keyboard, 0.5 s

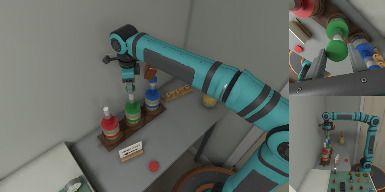R -71 539 556, 0 100 -1, -6 1 100, 42. Camera 1595, -1 73 68, 100 2 0

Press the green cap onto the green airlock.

> a1 f4 w1 x10
